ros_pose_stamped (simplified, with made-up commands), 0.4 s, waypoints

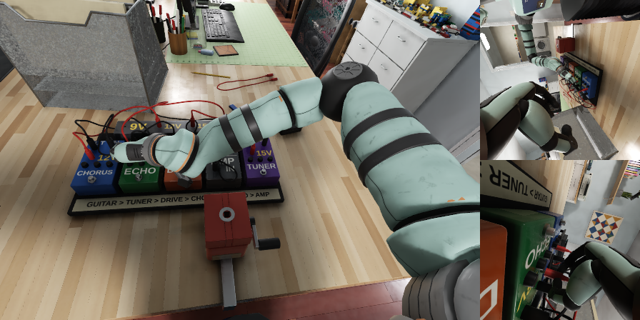R 599 27 85, 84 4 -54, 3 99 13, 1, tips 13 28 90, 16 47 91, 6 38 53. L 497 426 300, 73 -23 -64, 30 96 -1, 20, tips 13 -17 91, 14 -62 92, 5 -37 62. Base. Head -24 38. Camera 190 -34 482, 55 -33 -77, -40 -91 10
right_pose: {position: {x: 0.5994, y: 0.0273, z: 0.0847}, orientation: {x: 0.043, y: 0.875, z: 0.049, w: 0.479}}
right_gripper: {position: 0.0014}
right_thumb: {thumb_x: 0.0129, thumb_y: 0.0283, thumb_z: 0.0901}
right_index: {index_x: 0.0156, index_y: 0.0467, index_z: 0.0906}
right_middle: {middle_x: 0.0055, middle_y: 0.0380, middle_z: 0.0529}
left_pose: {position: {x: 0.4975, y: 0.4260, z: 0.3002}, orientation: {x: 0.134, y: 0.896, z: -0.066, w: 0.417}}
left_gripper: {position: 0.0198}
left_thumb: {thumb_x: 0.0134, thumb_y: -0.0167, thumb_z: 0.0908}
left_index: {index_x: 0.0137, index_y: -0.0616, index_z: 0.0916}
left_middle: {middle_x: 0.0052, middle_y: -0.0367, middle_z: 0.0624}
base: {forward: 0.0000, left: 0.0000, turn_left: 0.000}
head: {pan: -0.426, tilt: 0.668}

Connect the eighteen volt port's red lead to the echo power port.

right_pose: {position: {x: 0.5974, y: 0.0263, z: 0.0820}, orientation: {x: 0.043, y: 0.875, z: 0.048, w: 0.479}}
right_gripper: {position: 0.0000}
right_thumb: {thumb_x: 0.0154, thumb_y: 0.0390, thumb_z: 0.0851}
right_index: {index_x: 0.0176, index_y: 0.0372, index_z: 0.0850}
right_middle: {middle_x: 0.0055, middle_y: 0.0380, middle_z: 0.0528}
left_pose: {position: {x: 0.4977, y: 0.4262, z: 0.3000}, orientation: {x: 0.134, y: 0.897, z: -0.066, w: 0.417}}
left_gripper: {position: 0.0194}
left_thumb: {thumb_x: 0.0132, thumb_y: -0.0166, thumb_z: 0.0908}
left_middle: {middle_x: 0.0052, middle_y: -0.0367, middle_z: 0.0625}
